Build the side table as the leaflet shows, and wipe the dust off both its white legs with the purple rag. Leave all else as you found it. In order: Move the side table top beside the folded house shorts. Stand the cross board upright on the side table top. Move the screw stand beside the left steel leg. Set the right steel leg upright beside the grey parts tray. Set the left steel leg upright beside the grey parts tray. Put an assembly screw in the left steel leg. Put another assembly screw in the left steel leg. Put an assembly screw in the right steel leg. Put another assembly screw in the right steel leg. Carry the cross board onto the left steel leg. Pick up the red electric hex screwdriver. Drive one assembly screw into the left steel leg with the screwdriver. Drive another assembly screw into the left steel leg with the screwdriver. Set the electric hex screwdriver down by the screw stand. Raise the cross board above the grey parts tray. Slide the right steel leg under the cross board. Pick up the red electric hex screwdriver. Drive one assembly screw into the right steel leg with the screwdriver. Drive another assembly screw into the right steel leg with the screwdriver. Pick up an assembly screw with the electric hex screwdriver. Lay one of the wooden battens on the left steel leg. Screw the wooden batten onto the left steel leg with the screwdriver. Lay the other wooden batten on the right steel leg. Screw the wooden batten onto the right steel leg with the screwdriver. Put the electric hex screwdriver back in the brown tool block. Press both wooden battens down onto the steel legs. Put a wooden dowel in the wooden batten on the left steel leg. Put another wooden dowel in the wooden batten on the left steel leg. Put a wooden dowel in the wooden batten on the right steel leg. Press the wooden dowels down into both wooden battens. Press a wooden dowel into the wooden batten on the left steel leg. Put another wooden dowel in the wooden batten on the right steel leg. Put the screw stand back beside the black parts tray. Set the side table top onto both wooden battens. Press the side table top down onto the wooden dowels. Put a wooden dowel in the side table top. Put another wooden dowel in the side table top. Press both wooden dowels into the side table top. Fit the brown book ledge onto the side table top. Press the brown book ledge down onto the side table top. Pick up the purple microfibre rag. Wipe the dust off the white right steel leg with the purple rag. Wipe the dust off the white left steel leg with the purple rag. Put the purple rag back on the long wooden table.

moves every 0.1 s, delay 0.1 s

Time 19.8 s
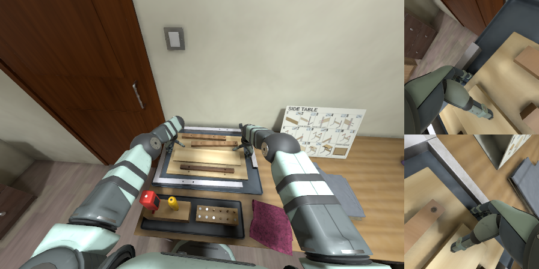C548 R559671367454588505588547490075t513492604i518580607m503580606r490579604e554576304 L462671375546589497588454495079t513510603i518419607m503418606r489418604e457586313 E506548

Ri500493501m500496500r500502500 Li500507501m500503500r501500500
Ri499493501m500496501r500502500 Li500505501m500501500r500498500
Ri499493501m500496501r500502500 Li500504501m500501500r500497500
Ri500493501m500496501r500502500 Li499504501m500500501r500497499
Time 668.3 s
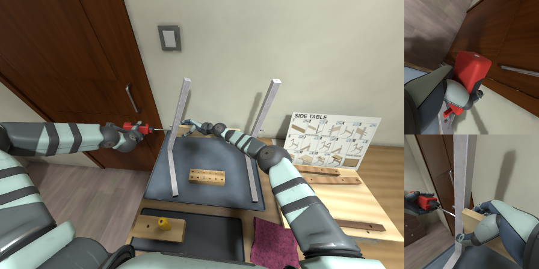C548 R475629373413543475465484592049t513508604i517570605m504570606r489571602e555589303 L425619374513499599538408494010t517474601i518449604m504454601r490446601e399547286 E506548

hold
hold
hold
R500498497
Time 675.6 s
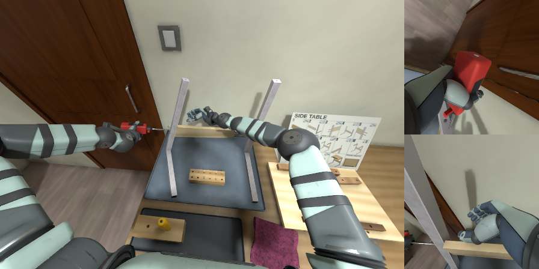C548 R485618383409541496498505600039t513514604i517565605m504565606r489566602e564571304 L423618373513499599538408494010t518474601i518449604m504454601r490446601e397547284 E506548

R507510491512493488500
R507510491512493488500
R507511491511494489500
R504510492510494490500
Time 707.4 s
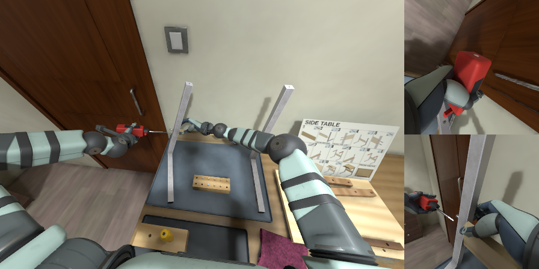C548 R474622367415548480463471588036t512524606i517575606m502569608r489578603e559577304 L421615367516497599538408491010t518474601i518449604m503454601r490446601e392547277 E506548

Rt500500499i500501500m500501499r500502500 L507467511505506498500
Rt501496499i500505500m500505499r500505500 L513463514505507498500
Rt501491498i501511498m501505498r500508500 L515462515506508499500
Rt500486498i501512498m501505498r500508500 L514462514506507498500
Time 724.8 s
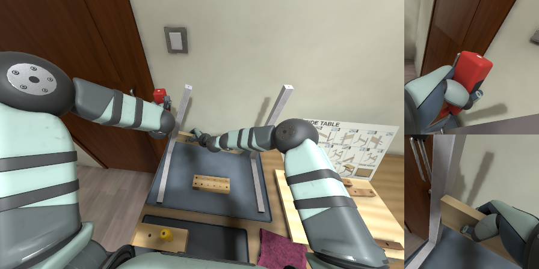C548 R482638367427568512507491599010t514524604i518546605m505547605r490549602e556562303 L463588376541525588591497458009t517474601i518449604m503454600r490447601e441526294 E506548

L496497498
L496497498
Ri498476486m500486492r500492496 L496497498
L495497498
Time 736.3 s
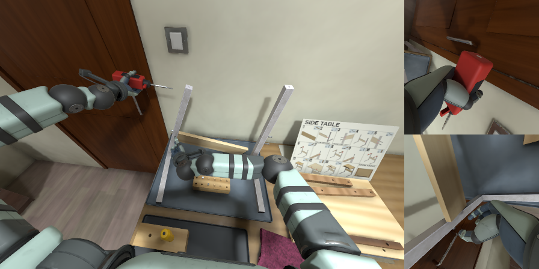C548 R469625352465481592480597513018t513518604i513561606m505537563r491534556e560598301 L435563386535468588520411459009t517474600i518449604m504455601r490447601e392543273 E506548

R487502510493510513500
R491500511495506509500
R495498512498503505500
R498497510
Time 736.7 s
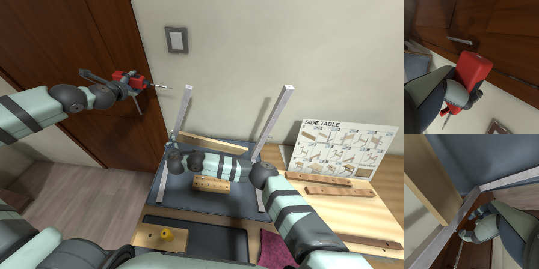C548 R464626358481486597464593506018t513518604i513561606m505537563r491534556e551604299 L435563386535468588520411459009t517474600i518449604m504455601r490447601e392543273 E506548

R500498506500500500500
R500498502
hold
Lm500503498
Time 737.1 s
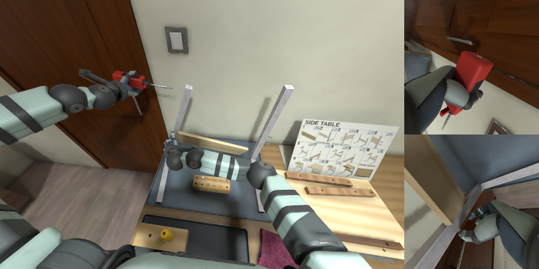C548 R463625360481486597464593506018t513518604i513561606m505537563r491534556e550604299 L435563386535468588520411459009t517474600i518449604m504455601r490447601e392543273 E506548

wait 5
R501498499t500503500i500496500
R500497500t500505500i500494499
R498496502t502521494i503479493m500500498r500500498
R497495504t500501500i500499500m500500499r500499500
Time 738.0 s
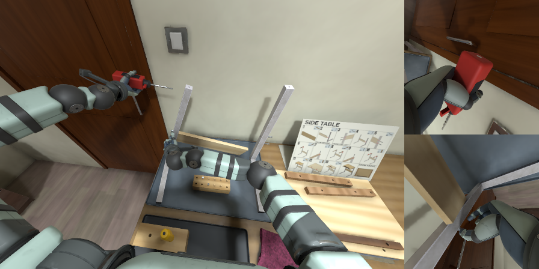C548 R463625361481486597464593506006t513525603i514552604m505537562r491534555e549603299 L435563386535468588520411459009t517474600i518449604m503455600r490447601e392543273 E506548

R498495506t500506499i500494499r500500499
R499497508t499492503i498510503m500500501r500500501
R500498509
R501498508
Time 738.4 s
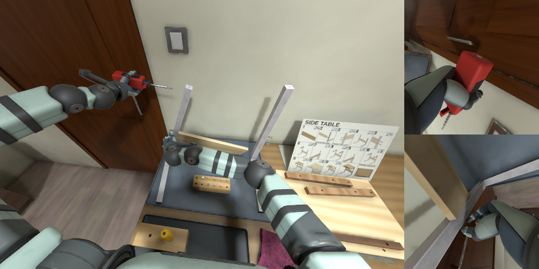C548 R462624365481486597464593506008t513525604i513554605m505537562r491534555e547602299 L435563386535468588520411459009t517474600i518449604m503455600r490447601e392543273 E506548

R501498505
R501499502t500499500
hold
hold
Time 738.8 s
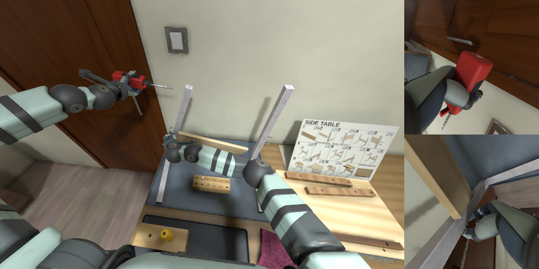C548 R461624367481486597464593506011t513523605i513557605m505537562r491534555e546602299 L435563386535468588520411459009t517474600i518449604m503455600r490447601e392543273 E506548

Lt504465482m500502500
hold
Rt500503500i500498500
Rt500506500i500495500
Ri500495500
Rt500501500i500495500
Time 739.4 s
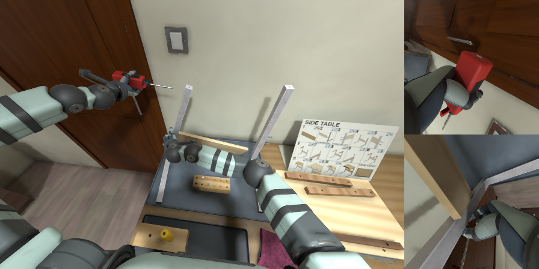C548 R461623367481486597464593506007t513525605i513554606m505537562r491534555e546602299 L435563386535468588520411459009t518474600i518449604m503454601r490447601e392543273 E506548

Ri500494500
Ri501494500
Ri501494500
Ri501494499
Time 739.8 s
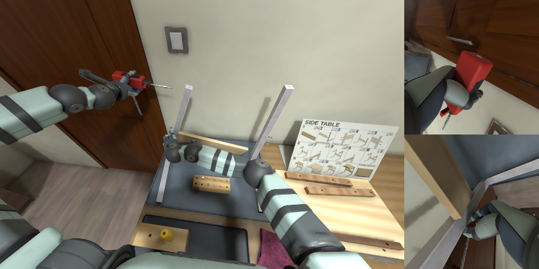C548 R462624367481486597464593506005t512525605i514547606m505537562r491534555e546602299 L435563386535468588520411459009t518474600i518449604m503454601r490447601e392543273 E506548

Rt500507498i500496498
Rt501512497i501493497m500500498r500500498
Rt501516495i502489495m500500497
Ri502488495r500500497
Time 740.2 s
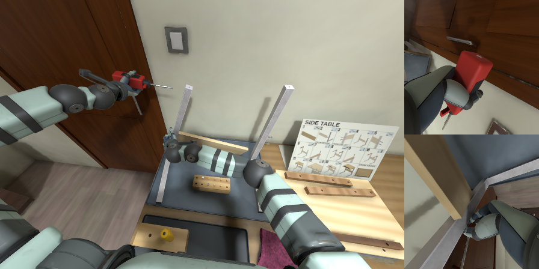C548 R462623367481486597464593506001t512526605i514544605m505537562r491534555e546602299 L435563386535468588520411459009t518474600i518449604m503454601r490447601e392543273 E506548

Rt502515495m500500497
Rr500500498
Rm500500497r500500498
Rr500500498
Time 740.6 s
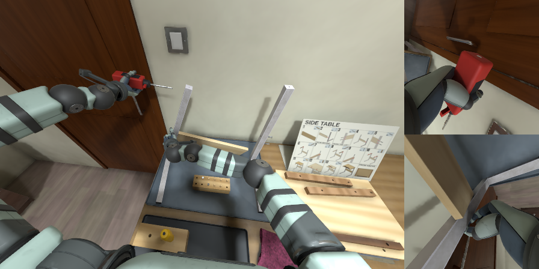C548 R462623367481486597464593506000t512528604i514542604m505537558r491534552e546602299 L435563386535468588520411459009t518474600i518449604m503454601r490447601e392543273 E506548

Lt503465482m500503498
Rm500500498r500501498
hold
hold
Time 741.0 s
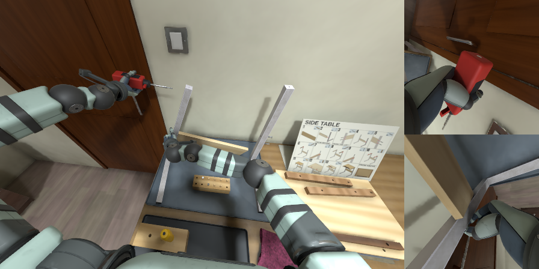C548 R462623367481486597464593506000t512528604i514542604m505537555r491535549e546602299 L435563386535468588520411459009t518474600i518449604m503455600r490447601e392543273 E506548

R496498497m500500498r500501498
R492496497
R490495496
R491496497m500501499
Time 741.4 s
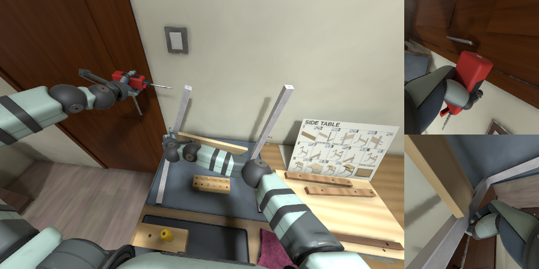C548 R459623367481486597464593506000t513532603i515540604m505537553r491536547e543601299 L435563386535468588520411459009t518474600i518449604m503455600r490447601e392543273 E506548

R495497498t501509497i501494497
Rt501510497i501492497
Rt500500501i499503502m500499510r500498508
Rt500501501i499502501
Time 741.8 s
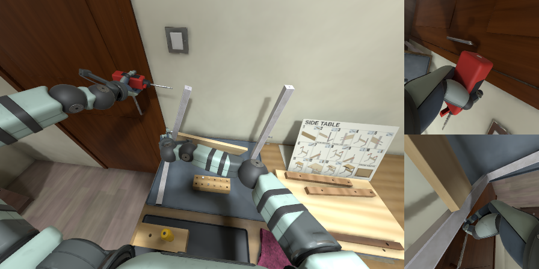C548 R457622367481486597464593506000t512533603i514540604m505538553r491536547e542601299 L435563386535468588520411459009t518474600i518449604m503455600r490447601e392543274 E506548

Rt501503501
Rt501504500i500499500
Rt501502500i500499500
Rt501507497i501492497m500500499r500500499
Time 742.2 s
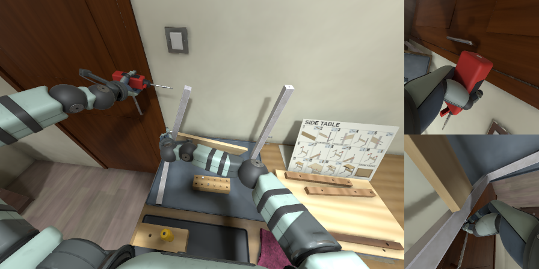C548 R457622367481486597464593506000t512533605i514544606m505537563r491534555e542601299 L435563386535468588520411459009t518474600i518449604m503455600r490447601e392543273 E506548

Rt502513495i503486494m500500497r500500497
Rt501510496i502490496
Rt501505498i501495498m500500499r500500499
Rt501496500i500507501m500500501r500500502
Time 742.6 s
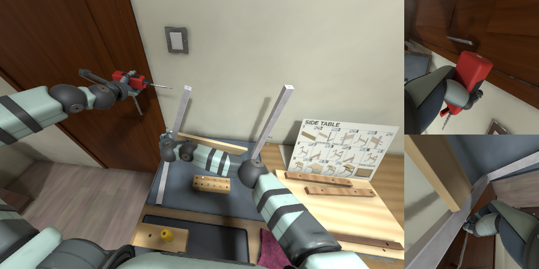C548 R457622367481486597464593506000t512534604i514542605m505537560r491534552e542601299 L435563386535468588520411459009t518474600i518449604m503455600r490447601e392543273 E506548

Rt501489500i499514501m500500502r500500503
Rt500488500i498514500m500500502
Rt500491500
Rt500496500
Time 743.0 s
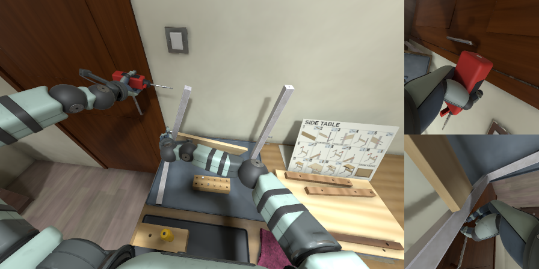C548 R457622367481486597464593506010t512523604i513555605m505537562r491534555e542601299 L435563386535468588520411459009t518474600i518449604m503455600r490447601e392543273 E506548

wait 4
Rt500501500
hold
R503500495
R505501492
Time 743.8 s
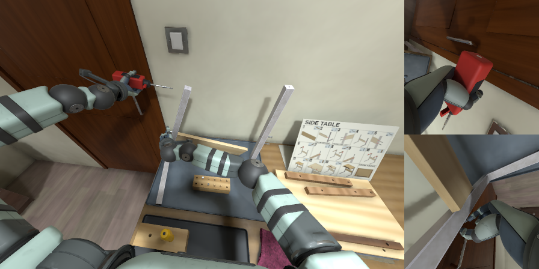C548 R457622366481486597464593506012t513522604i513557605m505537562r491534555e542601299 L435563386535468588520411459009t518474600i518449604m503455600r490447601e392543273 E506548

R508502493
R510502495
R508501497
hold
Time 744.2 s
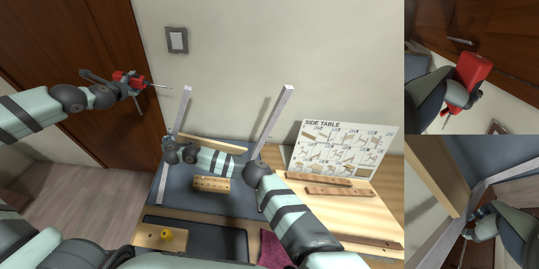C548 R461623364481486597464593506012t513522604i513557605m505537562r491534555e545602299 L435563386535468588520411459009t518474600i518449604m503455600r490447601e392543273 E506548

Li497533483m500502499
hold
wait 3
Rt500504500i500497500
hold
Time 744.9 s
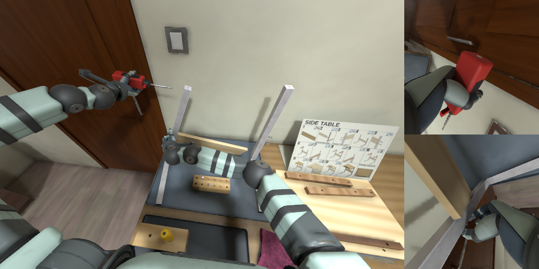C548 R461623364481486597464593506011t513523604i513557605m505537562r491534555e546602299 L435563386535468588520411459009t518474600i518449604m503455600r490447601e392543273 E506548

Rt500504500i500496500
Rt500504500i500496500
Rt500499500
Rt500498500i501496500
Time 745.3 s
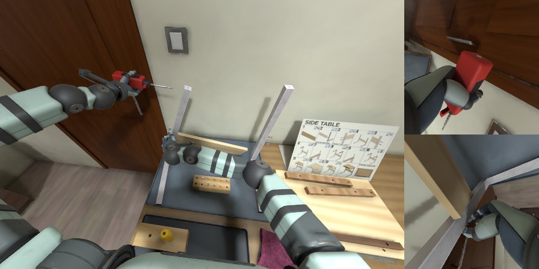C548 R461623364481486597464593506006t513526605i513552605m505537562r491534555e546602299 L435563386535468588520411459009t518474600i518449604m503455600r490447601e392543274 E506548

Ri501496500
Ri500496500
Ri500496500
Ri500495500
